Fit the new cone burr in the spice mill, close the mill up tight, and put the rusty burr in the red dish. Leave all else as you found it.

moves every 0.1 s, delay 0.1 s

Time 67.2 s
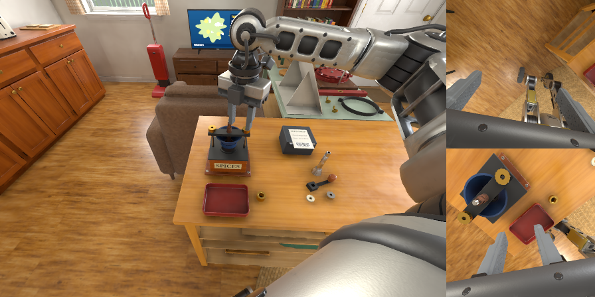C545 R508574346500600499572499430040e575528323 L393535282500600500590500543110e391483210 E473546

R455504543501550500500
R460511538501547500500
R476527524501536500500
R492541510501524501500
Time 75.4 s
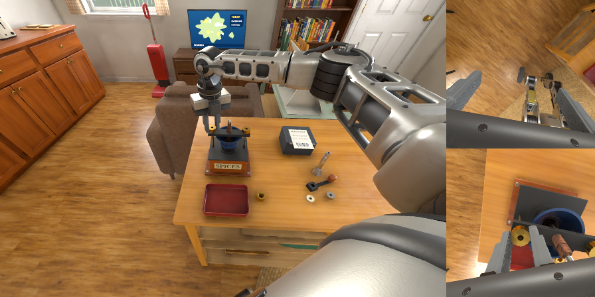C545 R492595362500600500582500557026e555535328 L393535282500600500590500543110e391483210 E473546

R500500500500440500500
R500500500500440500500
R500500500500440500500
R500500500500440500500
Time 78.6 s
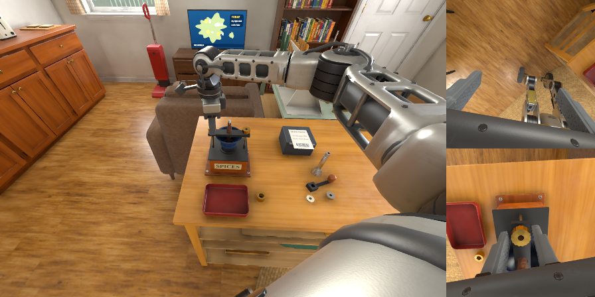C545 R492595362501600500511500599034e555536328 L393535282500600500590500543110e391483210 E473546

R500500500500560501500
R500500500500560500500
R500500500500560500500
R500500500500560500500
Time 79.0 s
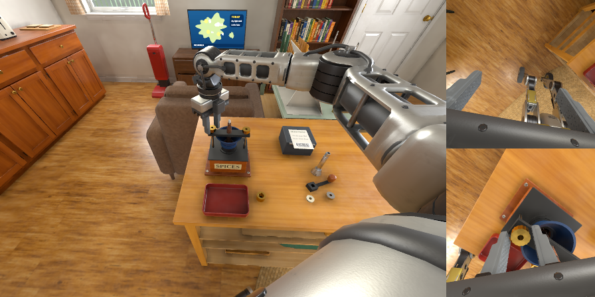C545 R492595362500600500585500553034e555536328 L393535282500600500590500543110e391483210 E473546

R500500500500560500500e498497501
R500500500500560500500
R500500500500560500500
R500500500500560500500
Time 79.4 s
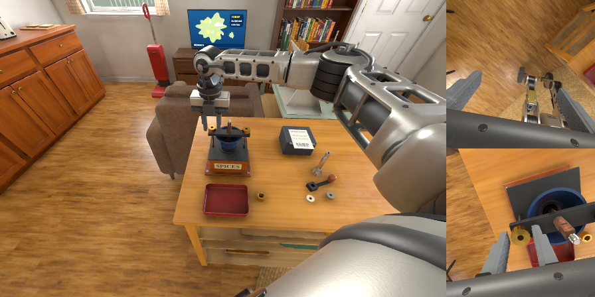C545 R492595362500600500594500467034e556536328 L393535282500600500590500543110e391483210 E473546

R500500500500560500500
R500500500500559500500
R500500500500559500500
R500500500500556500487
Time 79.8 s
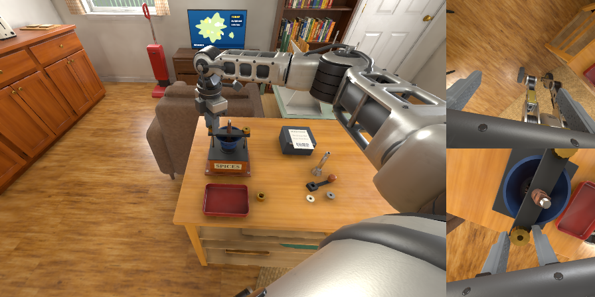C545 R492595362500600500534500406034e556536328 L393535282500600500590500543110e391483210 E473546

R500500500500536500500
hold
hold
R500500500500496500500
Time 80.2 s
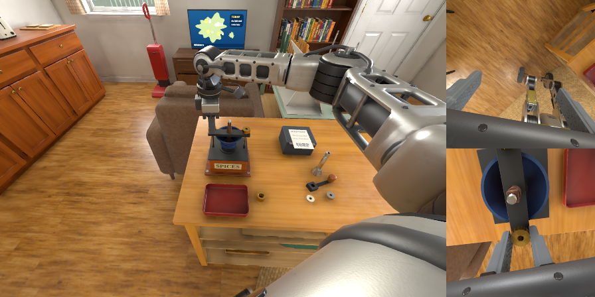C545 R492595362500600500503500400026e556537328 L393535282500600500590500543110e391483210 E473546

R500500500500475500500
R500500500500452500500
R500500500500442500500
R500500500500441500500
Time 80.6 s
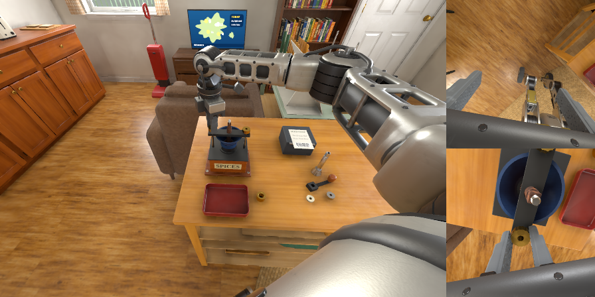C545 R492595362500600500558500418026e556537328 L393535282500600500590500543110e391483210 E473546

R500500500500440500500e498496501
R500500499500440500500
R500500499500440500500
R500500499500440499500
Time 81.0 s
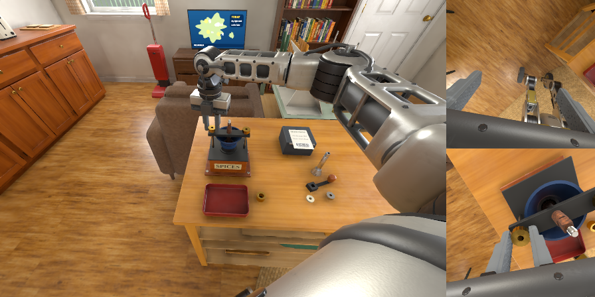C545 R492595362500600500600500494026e556536328 L393535282500600500590500543110e391483210 E473546

R500500499500440499500
R500500499500440500500
R500500500500440500500
R500500500500440500500
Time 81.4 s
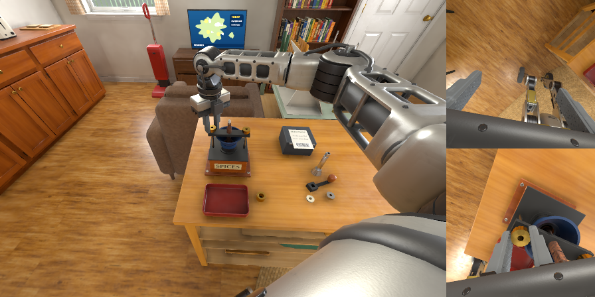C545 R492595362500600500567500574026e555536328 L393535282500600500590500543110e391483210 E473546

R500500500500440500500
R500500500500440499500
R500500500500440499500
R500500500500440500500
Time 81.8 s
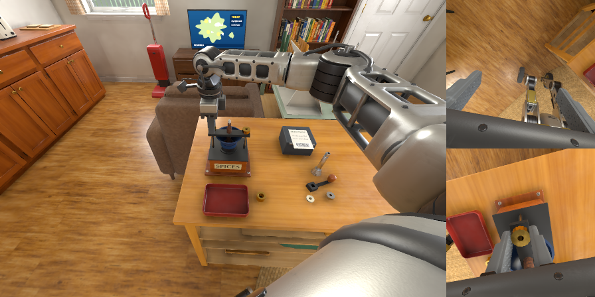C545 R492595362500600500485500599026e555536328 L393535282500600500590500543110e391483210 E473546

R500500500500440500500
R500500500500440500500
R500500500500440500500
R500500500500440500500
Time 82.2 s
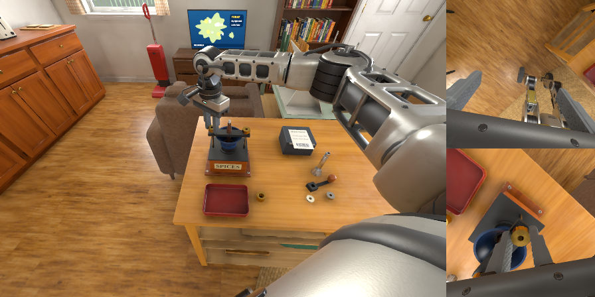C545 R492595362500600500413500550026e555536328 L393535282500600500590500543110e391483210 E473546

R500500500500440500500e501495500
R500500500500440500500
R500500500500440500500
R500500500500444500510
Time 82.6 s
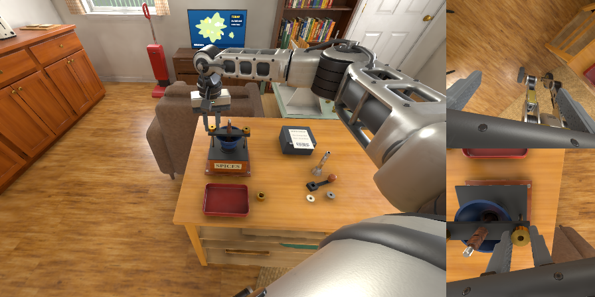C545 R492595362500600500407500463026e556534328 L393535282500600500590500543110e391483210 E473546

R500500500500464500508
hold
hold
R500500500500504500500
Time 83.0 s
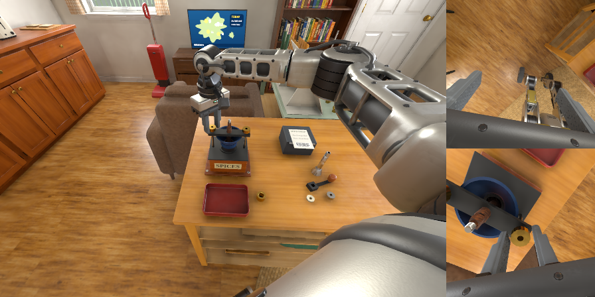C545 R492595362500600500423500436034e555535328 L393535282500600500590500543110e391483210 E473546

R500500500500525500500
R500500500500547500500
R500500500500558500500
R500500500500560500500
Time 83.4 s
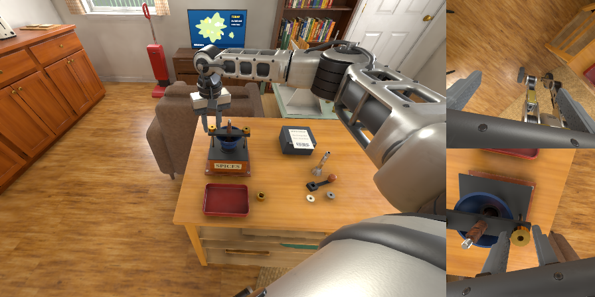C545 R492595362500600500401500489034e556535328 L393535282500600500590500543110e391483210 E473546

R500500500500560500500
R500500500500560500500
R500500500500560500500
R500500500500560500500
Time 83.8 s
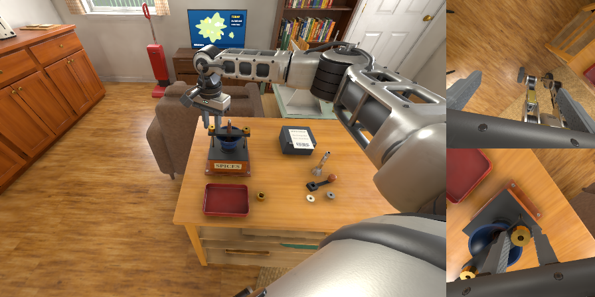C545 R492595362500600500429500571034e555535328 L393535282500600500590500543110e391483210 E473546

R500500500500560500500e500497500
R500500500500560500500
R500499500500560500500
R500500500500560500500
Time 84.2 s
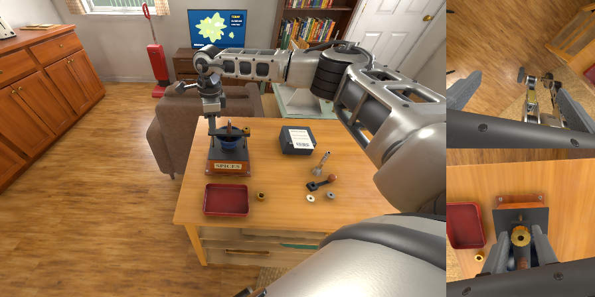C545 R492595362500600500511500599034e555535328 L393535282500600500590500543110e391483210 E473546

R500500500500560500500
R500500500500560500500
R500500500501560500500
R500500500501560500500
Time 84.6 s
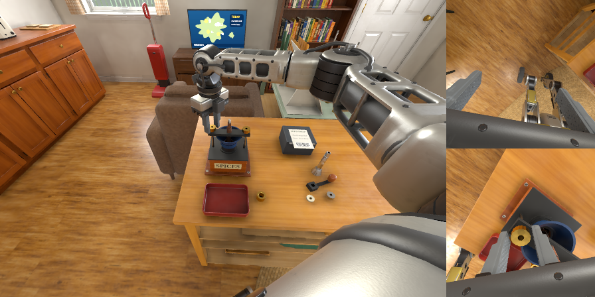C545 R492595362500600500585500553034e555535328 L393535282500600500590500543110e391483210 E473546

R500500500500560500500
R500500500500560500500
R500500500500560500500e500498500
R500500500500560500500
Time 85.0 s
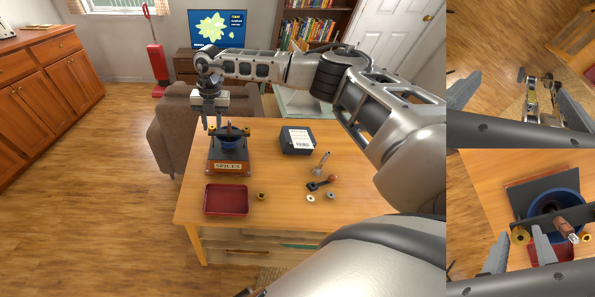C545 R492595362500600500595500467034e555536328 L393535282500600500590500543110e391483210 E473546

R500500500500560500500
R500501500500560500500
R500500500500560500500
R500500500500556500500
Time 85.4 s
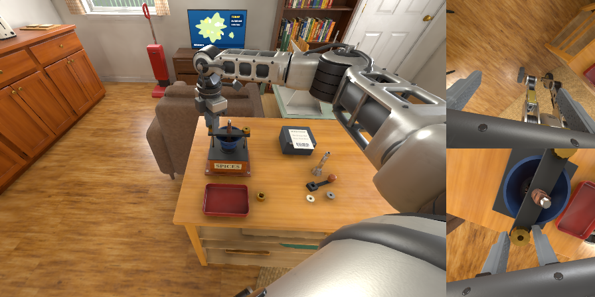C545 R492595362500600500533500406034e555536328 L393535282500600500590500543110e391483210 E473546

R500500500500535500500
hold
hold
R500500500500500500500
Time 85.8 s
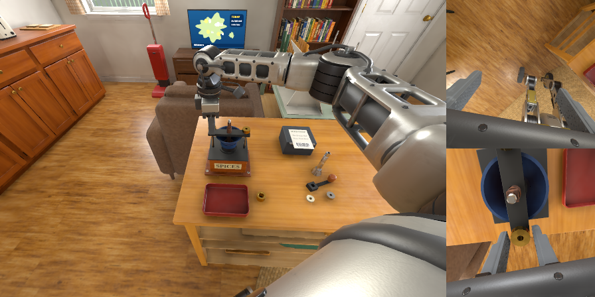C545 R492595362500600500503500400034e555536328 L393535282500600500590500543110e391483210 E473546

hold
R500500500500500500487
hold
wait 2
R500500500500496500500
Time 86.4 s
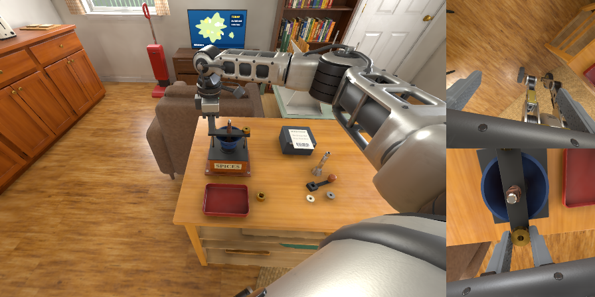C545 R492595362500600500503500400026e555536328 L393535282500600500590500543110e391483210 E473546

R500500500500475500500
R500500500500453500500
R500500500500442500500
R500500500500440500500
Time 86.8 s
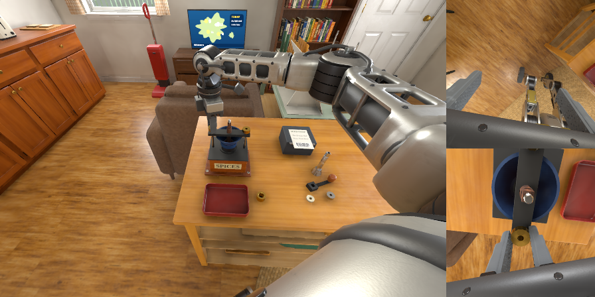C545 R492595362500600500548500412026e555536328 L393535282500600500590500543110e391483210 E473546

R500500500500440500500e500497500
R500500500500440500500
R500500500500440500500
R500500500500440500500
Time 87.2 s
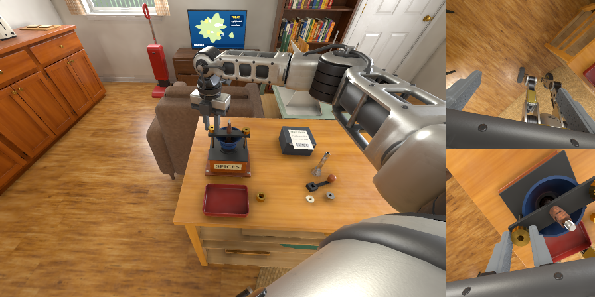C545 R492595362500600500598500483026e555536328 L393536282500600500590500543110e391484210 E473546

R500500500500440500500
R500500500500440500500
R500500500500440500500
R500500500500440500500
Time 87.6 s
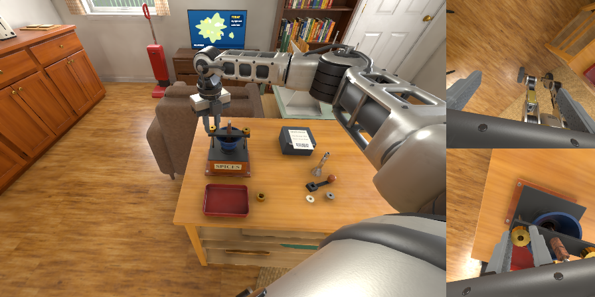C545 R492595362500600500575500566026e555536328 L393536282500600500590500543110e391483210 E473546

R500500500500440500500
R500499500500440500500
R500499500500440500500
R500499500500440500500
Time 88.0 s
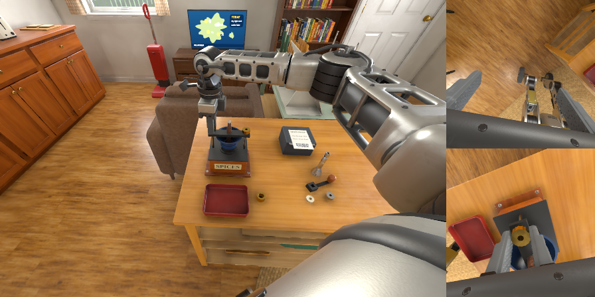C545 R492595362500600500496500600026e555536328 L393536282500600500590500543110e391483210 E473546

R500499500500440500500
R500499500500440500500
R500499500500440500500e498496501
R500499500500440500500
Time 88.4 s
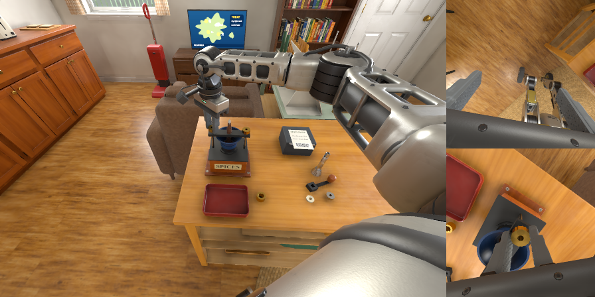C545 R492595362500600500419500559026e555536328 L393536282500600500590500543110e391484210 E473546

R500499500500440500500
R500499500500440500500
R500499500500440500500
R500499500500444500510
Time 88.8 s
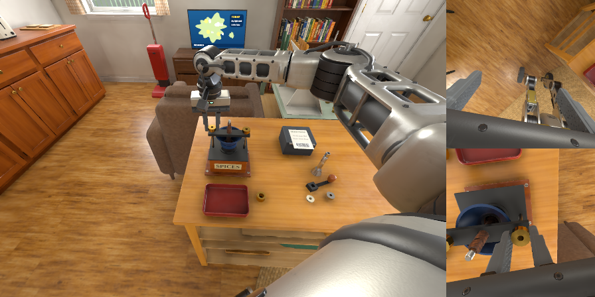C545 R492595362500600500403500474026e555535328 L393535282500600500590500543110e391483210 E473546

R500499500500464500508
R500500500500491500500
R500501500500523500500
R500501500500547500500
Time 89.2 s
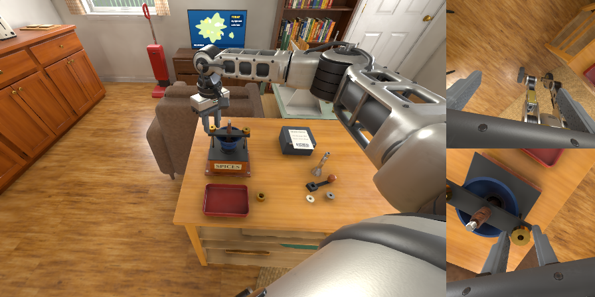C545 R492595363500600500419500441034e555535328 L393535282500600500590500543110e391483210 E473546

R500500499500558500500
R500500499500560500500
R500500500500560500500e501496500
R500500500500560500500
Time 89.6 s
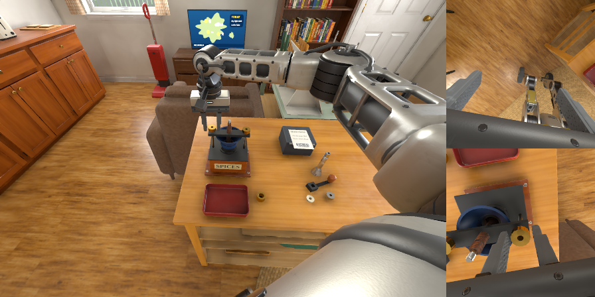C545 R492595362500600500402500522034e555535328 L393535282500600500590500543110e391484210 E473546

R500500500500560500500
R500500500500560500500
R500500500500560500500
R500500500500560500500
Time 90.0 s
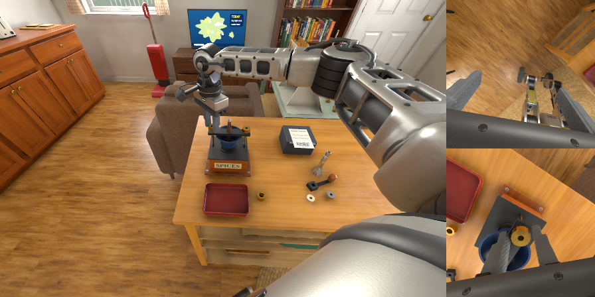C545 R492594362500600500456500590034e555534328 L393534282500600500590500543110e391483210 E473546

R500500500500560500500
R500500500500560500500
R500500500500560500500
R500500500500560500500
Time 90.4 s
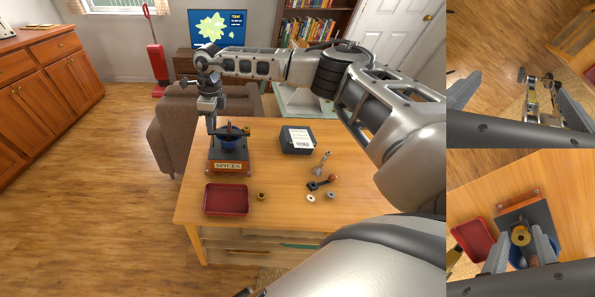C545 R492594362500600500543500590034e555535328 L393534282500600500590500543110e391483210 E473546

R500500500500560500500
R500500500500560500500
R500500500500560500500
R500500500500560500500
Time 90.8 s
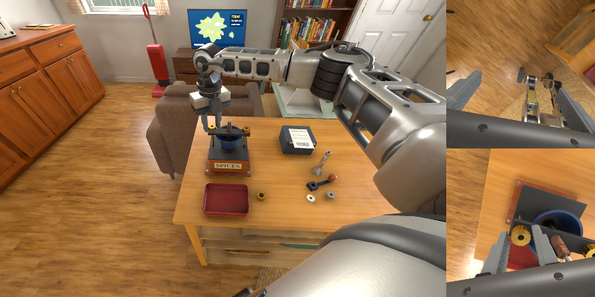C545 R492594362500600500597500523034e555535328 L393534282500600500590500543110e391483210 E473546

R500500500500560500500e500498500
R500500500500560500500
R500500500500560500500
R501501500500560500500
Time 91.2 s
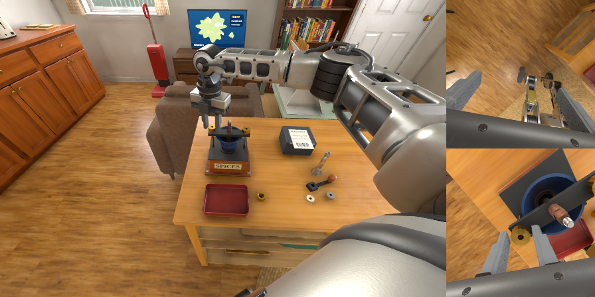C545 R492595362500600500579500438034e555536328 L393535282500600500590500543110e391483210 E473546

R500500500500560500500
R500500500500556500487
R500500500500535500500
R500500500
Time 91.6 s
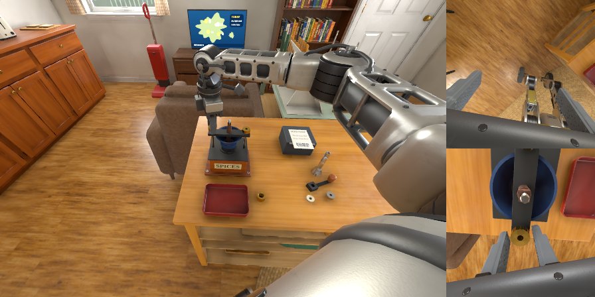C545 R492595362500600500507500400026e556536328 L393535282500600500590500543110e391483210 E473546

R500500500500502500500
R500500500500496500500
R500500500500475500500
R500500500500452500500
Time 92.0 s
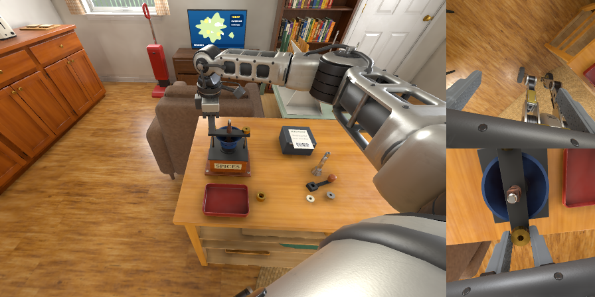C545 R492595362500600500510500400026e556536328 L393535282500600500590500543110e391483210 E473546

R500500500500442500500
R500500500500441499500e499497500
R500500500500440499500
R500500500500440500500
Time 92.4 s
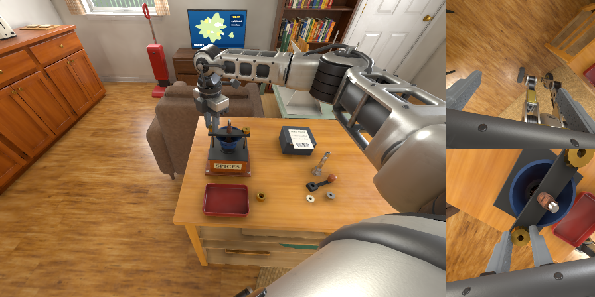C545 R492595362500600500581500442026e555536328 L393535282500600500590500543110e391483210 E473546

R500500500500440500500
R500500500500440500500
R500500500500440500500
R500500500500440500500
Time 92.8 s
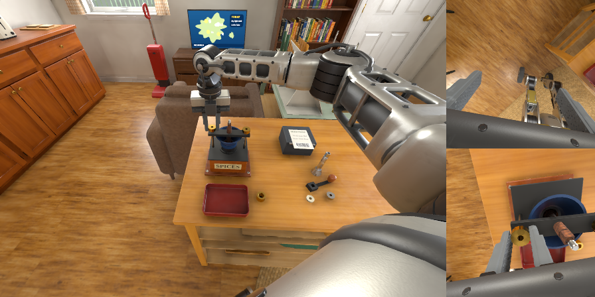C545 R492595362500600500596500527026e555536328 L393535282500600500590500543110e391483210 E473546

R500500500500440500500
R500500500500440500500
R500500500500440500500
R500500500500440500500
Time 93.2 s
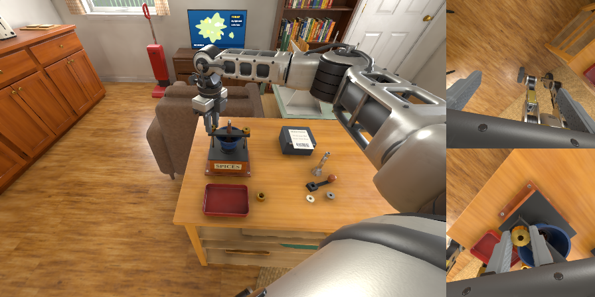C545 R492595362500600500539500592026e556536328 L393535282500600500590500543110e391483210 E473546

R500500500500440500500e498496501
R500500500500440500500
R500500500500440500500
R500500500500440500500
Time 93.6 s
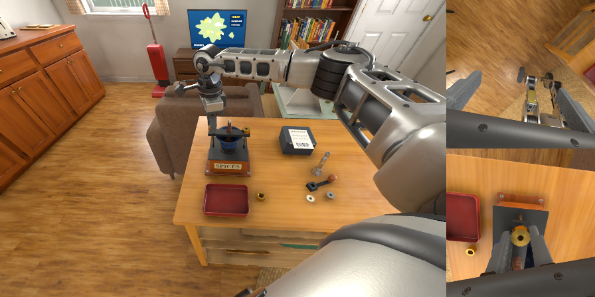C545 R492594362500600500453500588026e555535328 L393535282500600500590500543110e391483210 E473546

R500500500500440500500
R500500500500440500500
R500500500500440500500
R500500500500440500500
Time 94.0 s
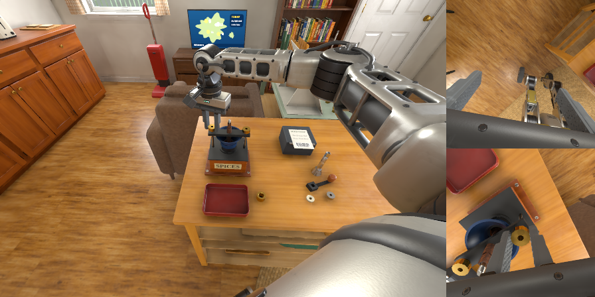C545 R492594362500600500402500518026e555535328 L393535282500600500590500543110e391483210 E473546

R500500500500440500500
R500499500500444500500
R500498500500464500500
R500496500
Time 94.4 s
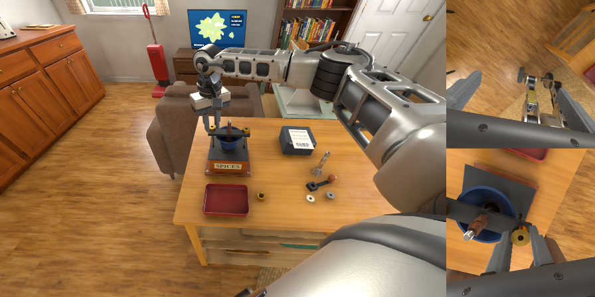C545 R492594362500600500420500440026e555535328 L393535282500600500590500543110e391483210 E473546

hold
hold
hold
R500487500
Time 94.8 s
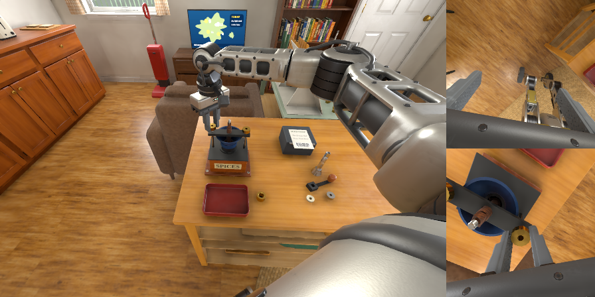C545 R492593362500600500423500436026e555535328 L393535282500600500590500543110e391483210 E473546

R500475500
R500468500500502500500
R501468499500506500500
R509469499500521500500e507483499
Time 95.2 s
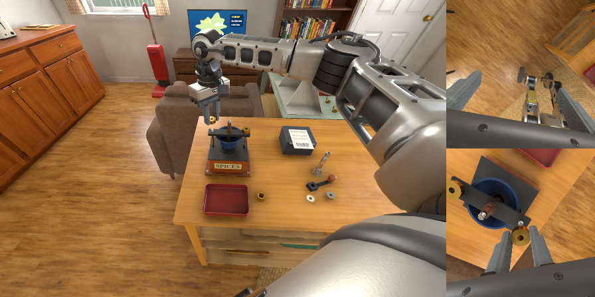C545 R492583362500600500421500438026e556529328 L393535282500600500590500543110e391483210 E473546

R520474498500537500500
R537484496500547500500
R550495494500550500500
R556500493500551500500
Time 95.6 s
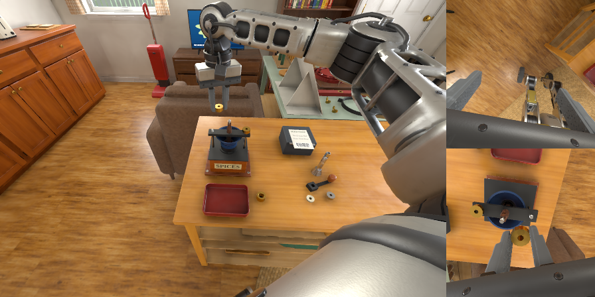C545 R504574361500600501401500490026e570526325 L393535282500600500590500543110e391483210 E473546

R557500493500552500500
R556500494499552500500
R555502494499552500500
R552505494500552500500
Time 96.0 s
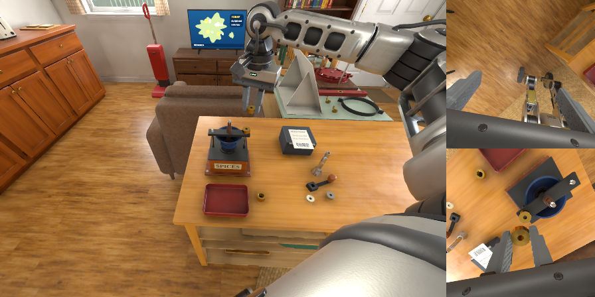C545 R528574358500600500422500562026e590528316 L393535282500600500590500543110e391483210 E473546

R548509494500552500500
R542514495500552500500e527502476
R537518496500552500500
R532523497500552500500
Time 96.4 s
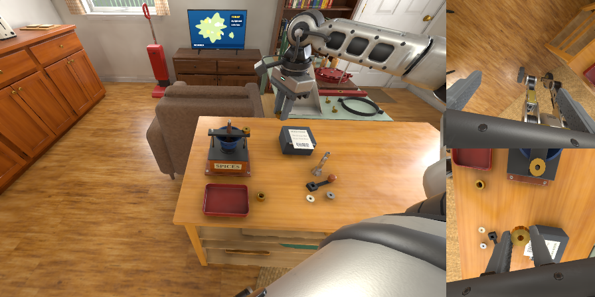C545 R548579355500600500488499599026e602529305 L393535282500600500590500543110e391483210 E473546

R528529497499552500500
R523534498500552500500
R519538498500552499500
R513543498500551500500
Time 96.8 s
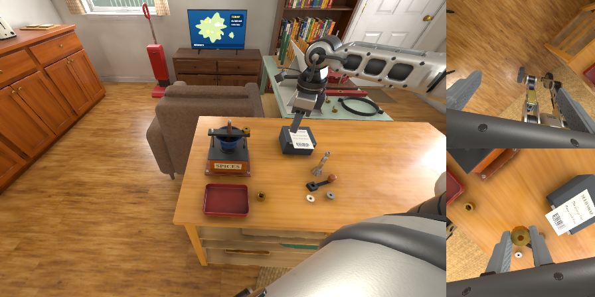C545 R559592353500600500562500579026e607532299 L393535282500600500590500543110e391483210 E473546

R508548499500552500500
R504552500500552500500
R501554500501551500500
R500552500501548500500e490509511
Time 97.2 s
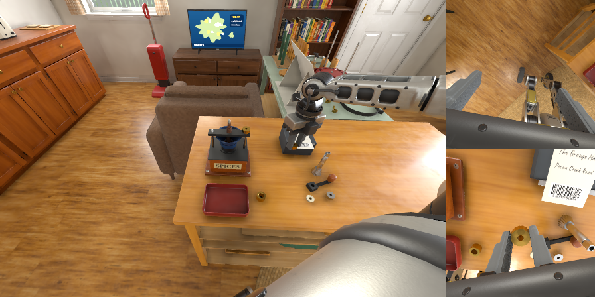C545 R563614353500600500599500513026e606536301 L393535282500600500590500543110e391483210 E473546

R500547500500543500500e487508514
R500537500500531500500e488509512
R500528500501519500500
R500520500501509500500
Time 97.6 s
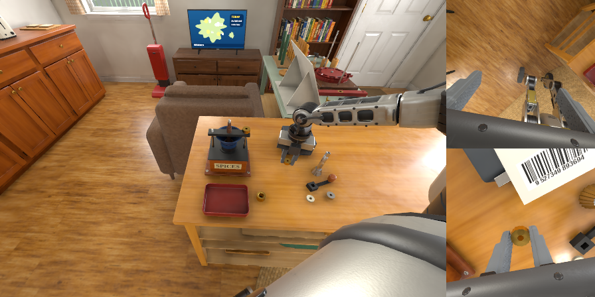C546 R563632353500600500591500459026e601540306 L393535282500600500590500543110e391483210 E473546

R500514500
R499507500
R500502500
hold
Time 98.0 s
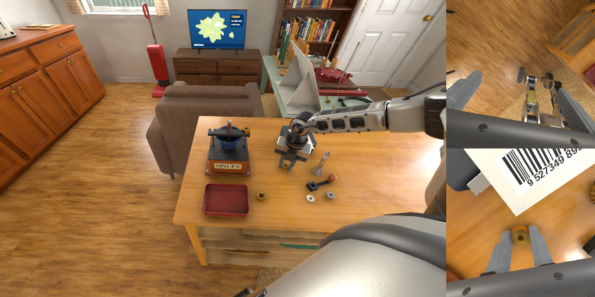C545 R563637353500600501589500455026e600541307 L393535282500600500590500543110e391483210 E473546

hold
R500501500500500500514
hold
hold
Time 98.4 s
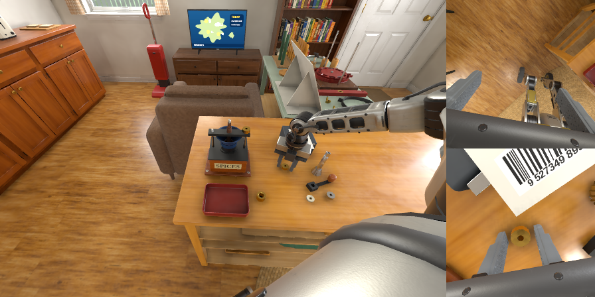C545 R563638353500600500589500455040e600541307 L393535282500600500590500543110e391483210 E473546

hold
R500492500500501500500
R500477500500502500500
R500460500500507500500
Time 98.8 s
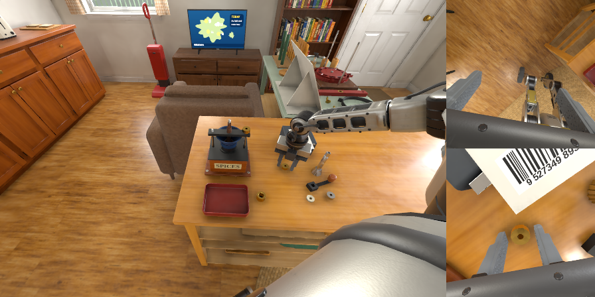C545 R563633353500600500588500453040e601540305 L393535282500600500590500543110e391483210 E473546

R500446500500514500500
R500437500500519500500
R500434500499521500500
R497433500499522500500
